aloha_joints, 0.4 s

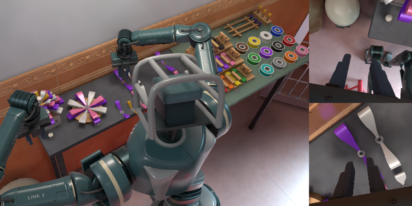R joints 112 33 -118 90 -71 75 -108, 504 -171 841, 0 1 -100, -38 -93 0, 22. L joints 131 73 -109 123 -69 100 -133, 340 305 949, 1 0 -100, -6 -100 0, 35. Torso joints 254. Base. Camera -297 422 1943, 42 -44 -79, -61 -78 11
[2.285, 1.272, -1.904, 2.152, -1.211, 1.747, -2.319, 0.32, 1.954, 0.581, -2.060, 1.579, -1.239, 1.307, -1.877, 0.20, 0.254, 0.000, 0.000, 0.000]

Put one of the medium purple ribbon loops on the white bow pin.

[2.284, 1.272, -1.905, 2.152, -1.211, 1.747, -2.319, 0.32, 1.938, 0.577, -2.094, 1.583, -1.250, 1.261, -1.871, 0.20, 0.254, 0.000, 0.000, 0.000]
